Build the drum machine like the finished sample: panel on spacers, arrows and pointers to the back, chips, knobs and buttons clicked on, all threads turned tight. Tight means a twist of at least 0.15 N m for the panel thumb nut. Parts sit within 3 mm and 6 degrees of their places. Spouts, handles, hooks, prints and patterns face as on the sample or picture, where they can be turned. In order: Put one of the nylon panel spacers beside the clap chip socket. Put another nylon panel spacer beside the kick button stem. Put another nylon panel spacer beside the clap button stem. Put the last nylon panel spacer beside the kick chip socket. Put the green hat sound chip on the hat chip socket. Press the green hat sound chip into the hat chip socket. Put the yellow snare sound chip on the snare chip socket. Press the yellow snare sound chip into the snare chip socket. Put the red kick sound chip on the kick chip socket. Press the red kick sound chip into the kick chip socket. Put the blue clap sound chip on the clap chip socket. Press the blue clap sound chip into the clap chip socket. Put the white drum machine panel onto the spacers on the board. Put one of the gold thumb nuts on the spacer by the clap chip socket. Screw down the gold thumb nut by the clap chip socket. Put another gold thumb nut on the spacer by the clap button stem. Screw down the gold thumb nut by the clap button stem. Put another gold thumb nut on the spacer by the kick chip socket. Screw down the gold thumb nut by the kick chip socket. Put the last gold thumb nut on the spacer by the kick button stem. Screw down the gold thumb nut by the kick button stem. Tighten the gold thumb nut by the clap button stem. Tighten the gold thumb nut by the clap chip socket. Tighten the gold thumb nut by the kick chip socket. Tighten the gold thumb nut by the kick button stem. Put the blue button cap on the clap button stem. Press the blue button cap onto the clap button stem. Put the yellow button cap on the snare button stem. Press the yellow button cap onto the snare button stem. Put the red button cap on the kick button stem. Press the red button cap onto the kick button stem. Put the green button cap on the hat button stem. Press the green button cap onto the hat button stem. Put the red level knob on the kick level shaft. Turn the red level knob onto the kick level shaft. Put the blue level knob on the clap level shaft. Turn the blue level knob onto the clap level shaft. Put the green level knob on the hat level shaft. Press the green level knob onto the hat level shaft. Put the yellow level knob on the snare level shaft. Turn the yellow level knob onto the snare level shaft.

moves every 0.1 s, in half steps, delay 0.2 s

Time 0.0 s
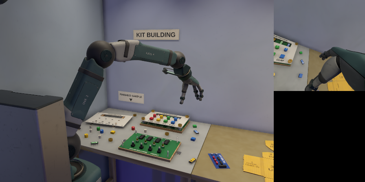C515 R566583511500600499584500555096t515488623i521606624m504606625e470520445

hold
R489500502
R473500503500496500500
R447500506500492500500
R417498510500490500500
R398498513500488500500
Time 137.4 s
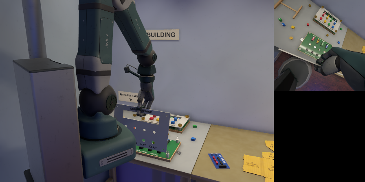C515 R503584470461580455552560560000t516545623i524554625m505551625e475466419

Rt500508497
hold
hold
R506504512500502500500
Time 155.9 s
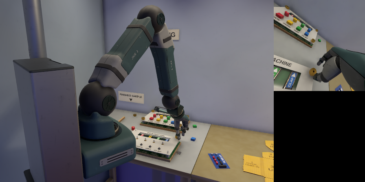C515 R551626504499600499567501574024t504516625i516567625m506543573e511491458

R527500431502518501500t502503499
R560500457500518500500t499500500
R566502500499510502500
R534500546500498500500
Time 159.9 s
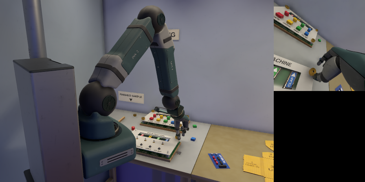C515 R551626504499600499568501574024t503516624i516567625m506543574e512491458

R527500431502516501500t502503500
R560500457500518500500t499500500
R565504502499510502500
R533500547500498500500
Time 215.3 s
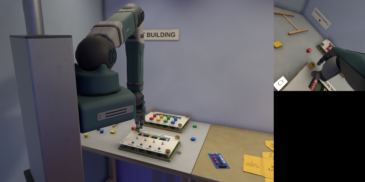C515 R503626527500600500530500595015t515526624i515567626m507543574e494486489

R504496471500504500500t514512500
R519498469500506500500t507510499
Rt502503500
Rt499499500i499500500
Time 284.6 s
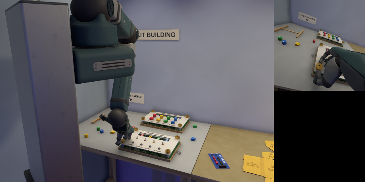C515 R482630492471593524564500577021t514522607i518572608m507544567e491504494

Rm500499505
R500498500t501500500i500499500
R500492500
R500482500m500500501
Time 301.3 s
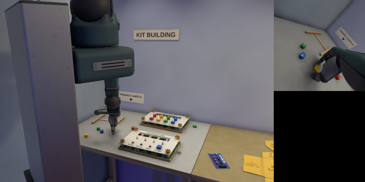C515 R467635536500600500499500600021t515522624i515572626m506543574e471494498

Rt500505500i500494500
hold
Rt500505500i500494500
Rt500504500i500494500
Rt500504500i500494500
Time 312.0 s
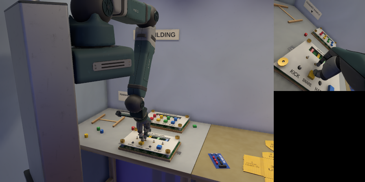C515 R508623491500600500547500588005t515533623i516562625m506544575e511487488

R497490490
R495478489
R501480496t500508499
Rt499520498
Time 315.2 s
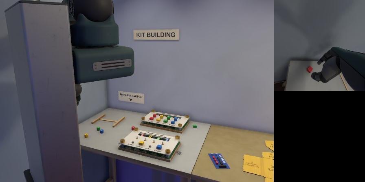C515 R407621533498600499458500591020t515523624i515572625m506544575e433483489

hold
hold
R505514503t500495500i499504500
R508532506501500498500
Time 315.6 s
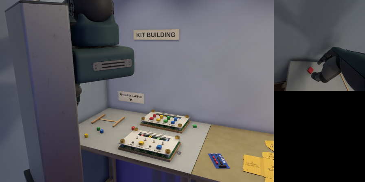C515 R407621533498600499458500591020t515523624i515572625m506544575e433483489

R511552508501498496500i500503500
R511560508t500499500
R511548498
R512528486
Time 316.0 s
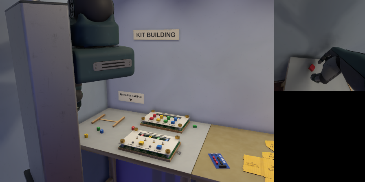C515 R409631535500600499457501590027t515518624i515575625m506544575e435493490

R512512479
R512504476
R508500486
R502496497
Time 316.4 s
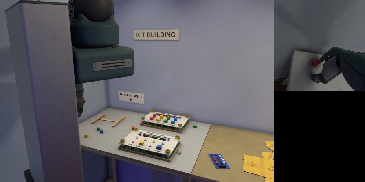C515 R411635531500600500458500591026t515518624i515575625m506544575e435496489

R502482501
R499466504
R484468501500500503500
R475482494499502504500
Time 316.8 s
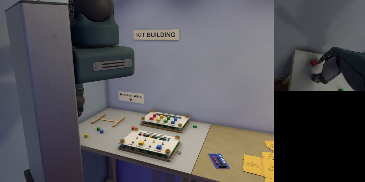C515 R412631531500600500458500591026t515518624i515575625m506544575e435492490

R479492495498502503500
hold
hold
hold
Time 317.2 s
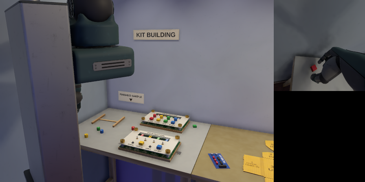C515 R408628530498600499458500591026t515518624i515575625m506544575e433490489

hold
R497512508t500505500i500496500
R495524514t502519496i502482496m500500497
R497530505t501507499i501493499m500500499
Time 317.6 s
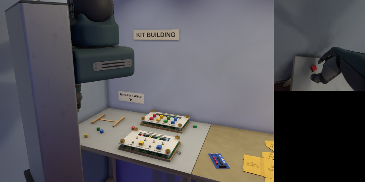C515 R407630531498600499458500591023t515521624i515573625m506544574e433491489

R496526492500498500500t502519495i502482495m500500498
R495516479500496500500t499492502i498509502m500500502
R498514472i498511503
R499512480498498499500t499487502i498517504
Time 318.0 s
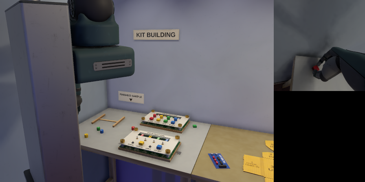C515 R406633530497600500457499590007t516531623i516561622m506544573e433495488

Ri498515504
R500516503t500498500i499515503
R500516510497502498500i499515503
R501518508i499515502
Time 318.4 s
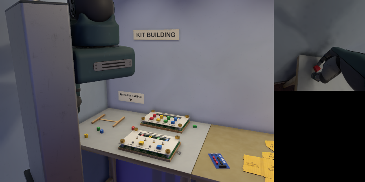C515 R406633529497600500457499590022t515522624i515574626m506544575e432494488

Ri500501500
Ri500494499
Ri501492499
Ri501493499
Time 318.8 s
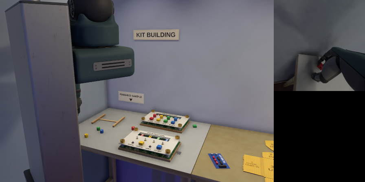C515 R406635530498600499457500590024t515522624i514578626m506544575e433496488

hold
hold
hold
hold
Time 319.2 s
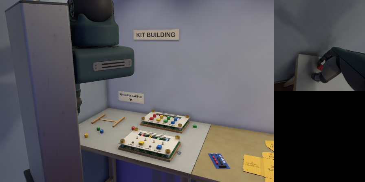C515 R406635530498600499457500590021t515522624i515572625m506544575e433496488

R500488500t500496500i500504500
R502474501
R505460506500502500500
R509456511t500499500
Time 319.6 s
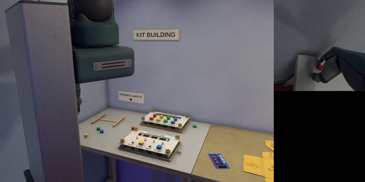C515 R407632530498600499457500590025t515519624i516575625m506544575e433493488

R509478511500502500500
R506508509500502500500
hold
R502504501
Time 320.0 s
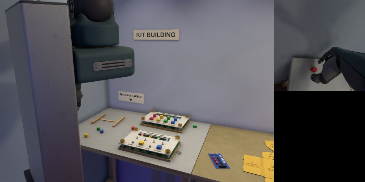C515 R408628532498600499459500591027t515518624i515576625m506544575e434489489

hold
hold
hold
R503490500
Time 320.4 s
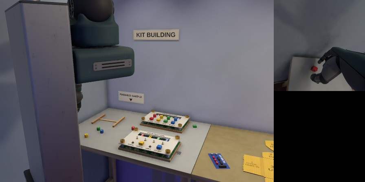C515 R408628532498600499459500591027t515518624i515576625m506544575e434490489

R506482499
R506494499500502500500
R506514499
R503516500
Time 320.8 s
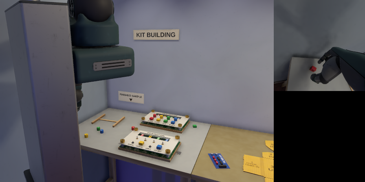C515 R409627532498600499459500591027t515518624i515576625m506544575e434488490

hold
hold
hold
hold
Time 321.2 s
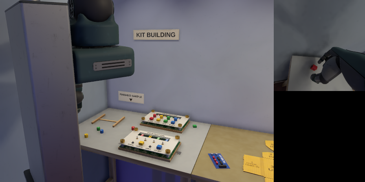C515 R409628532498600499460500591027t515518624i515576625m506544575e434490490

R496510499
R491520496500498500500
R496520492
R503512492
R507504490
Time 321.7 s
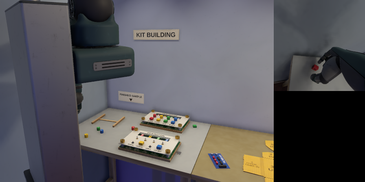C515 R408631531498600499459500591027t515518624i515576625m506544575e434493489

R508498489
R508496489
R508496489
R508496489
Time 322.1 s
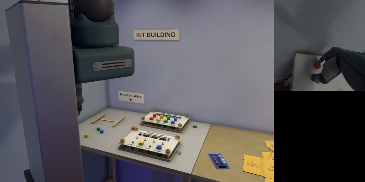C515 R410632530498600499459500591027t515518624i515576625m506544575e434493489

R509494491
R507488497500502500500
R504480505
R501486506
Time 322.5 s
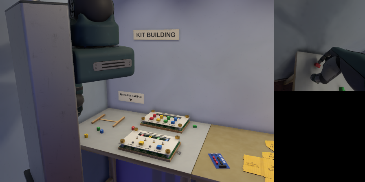C515 R411630528498600499459500591027t515518624i515576625m506544575e434491490

hold
hold
hold
hold
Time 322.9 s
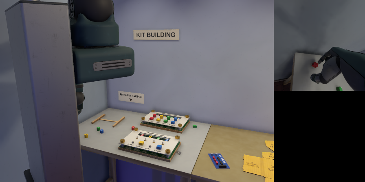C515 R412628528498600499460500592027t515518624i515576625m506544575e435489490

R489502509
R480508518500498500500
R485518514
R495526504
R503518495
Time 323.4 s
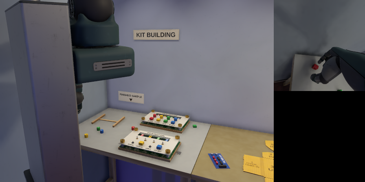C515 R409630531498600499459500591027t515518624i515576625m506544575e434492489

R508504489
R509496487
R509494487
R509496487
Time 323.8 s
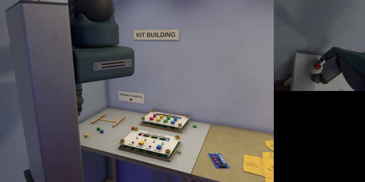C515 R410632529498600499459500591027t515518624i515576625m506544575e434493489

R509498487
R509498487500502500500
R509498487
R509494487
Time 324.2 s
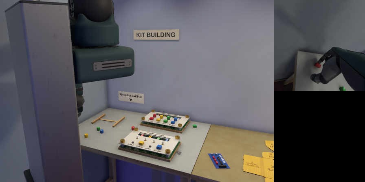C515 R412632527498600499459500591027t515518624i515576625m506544575e434492489

R509490491
R501484506
R496482517
R495488514
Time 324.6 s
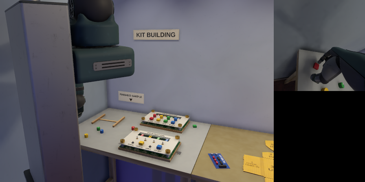C515 R413630525498600499460500592027t515518624i515576625m506544575e435490490

hold
hold
hold
hold
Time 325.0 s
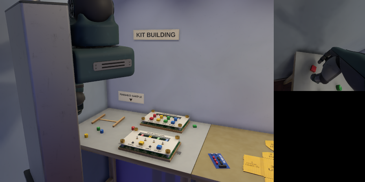C515 R413628527498600499460500592027t515518624i515576625m506544575e435489490

R503504510500502500500t500505500i500495500m500500499
R507508522500504500500t502521496i502480496m500500497
R510514534500506500500t500508499i500492499m500500499
R513522541500506500500t502522494i502479494m500500498
R508526527t499491502i498509502m500500502
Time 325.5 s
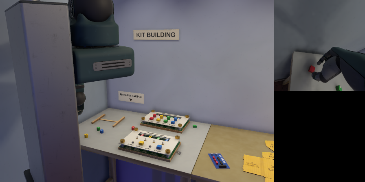C515 R414630531498600499462500593007t516531622i517562623m506544573e436491491

R498524506i499511502
R490516493500498500500
R489506488500496500500
R494500491
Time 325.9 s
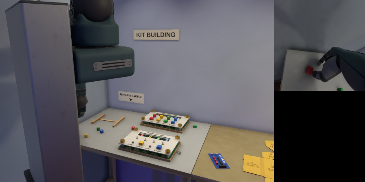C515 R414635534498600499463500593018t515524624i515570625m506544574e437497490

R496500492
R491500479500496500500
R485498465500494500500
R488498472
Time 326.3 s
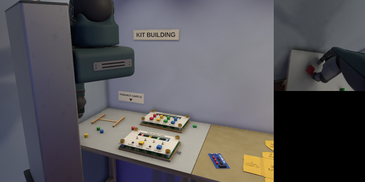C515 R412635531498600499461500592021t515522624i515572625m506544574e436496490

R495500489500498500500
hold
R500500500
hold
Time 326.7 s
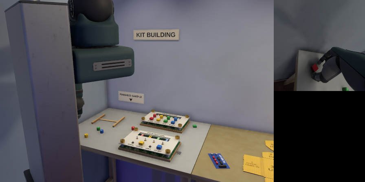C515 R411635528498600499459500591021t515522624i515572625m506544574e434496489

hold
hold
R500490500
R498482499
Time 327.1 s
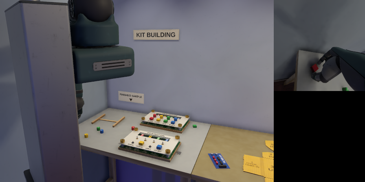C515 R410635528498600499459500591021t515522624i515572625m506544574e434496489

R493488493500498500500
R489502492
R493512500
R498514510
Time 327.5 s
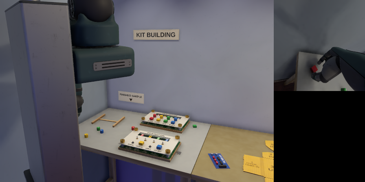C515 R409633527498600499458500591021t515522624i515572625m506544574e433494489

R503508517500502500500
R506502516
R505500511500502500500
R500500503
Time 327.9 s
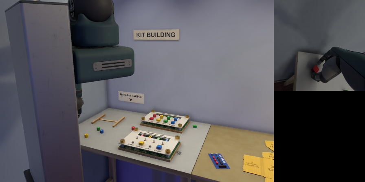C515 R409635530498600499459500591021t515522624i515572625m506544574e434496489

R499500492500498500500
R497498483
hold
R499500494
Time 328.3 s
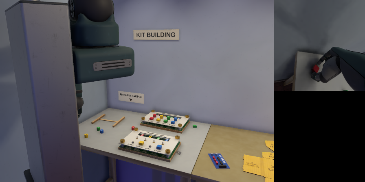C515 R409635529498600499458500591021t515522624i515572625m506544574e434496489

hold
hold
hold
R500488500t500496500i499504500
R501474498
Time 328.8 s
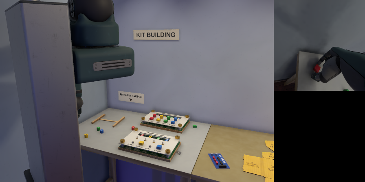C515 R409635528498600499458500591021t515522624i515572625m506544574e433496489

R503458492i500503500
R505452486
R505478486
R504508491
